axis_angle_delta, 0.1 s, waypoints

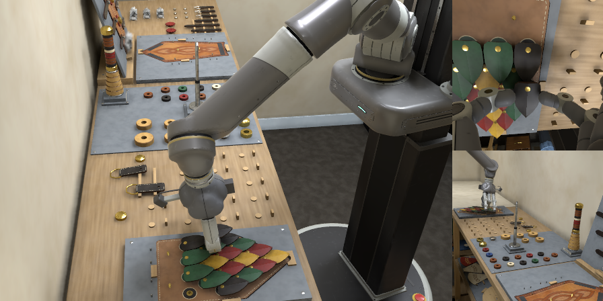R 597 199 57, -18 -7 -98, -22 -97 11, 34, tips 0 -30 158, 30 115 164, 0 27 160, -30 115 164. Base. Camera 864 953 861, -30 -75 -59, -93 36 2

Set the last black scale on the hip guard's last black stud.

position: 4.0 6.6 0.0; rotation: 0.98 -0.20 -0.07 3.8; gripper: 3.1; thumb: 0.0 0.0 -0.1; index: 0.0 0.1 -0.1; middle: 0.0 -0.2 -0.2; ring: 0.0 0.0 0.0
base: 0.0 0.0 0.0
